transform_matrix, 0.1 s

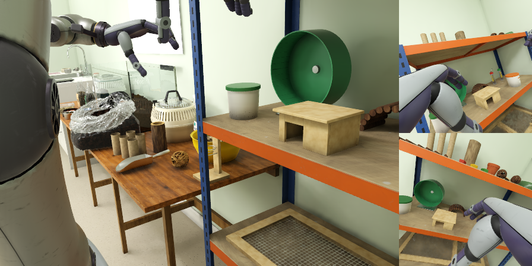R 289 -233 1334, 37 23 -90, 91 -28 31, 106, tips 16 -12 136, 28 115 137, 5 116 138, -18 116 134. L 367 93 1262, 38 -58 -73, -75 27 -60, 92, tips 17 3 137, 27 -105 138, 6 -106 138, -17 -106 134. Camera -8 -684 1314, 51 81 -29, 84 -54 -6
right matrix: 0.180 0.910 0.373 0.289 0.933 -0.279 0.228 -0.233 0.312 0.307 -0.899 1.334; gripper: 0.106; thumb: 0.016 -0.012 0.136; index: 0.028 0.115 0.137; middle: 0.005 0.116 0.138; ring: -0.018 0.116 0.134
left matrix: -0.546 -0.749 0.376 0.367 -0.770 0.272 -0.577 0.093 0.330 -0.605 -0.725 1.262; gripper: 0.092; thumb: 0.017 0.003 0.137; index: 0.027 -0.105 0.138; middle: 0.006 -0.106 0.138; ring: -0.017 -0.106 0.134

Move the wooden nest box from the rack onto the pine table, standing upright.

right matrix: 0.180 0.910 0.372 0.289 0.933 -0.278 0.229 -0.233 0.312 0.306 -0.899 1.334
left matrix: -0.573 -0.707 0.415 0.384 -0.757 0.262 -0.599 0.080 0.315 -0.657 -0.685 1.250; gripper: 0.085; thumb: 0.017 -0.002 0.138; index: 0.027 -0.101 0.139; middle: 0.005 -0.104 0.138; ring: -0.017 -0.103 0.134
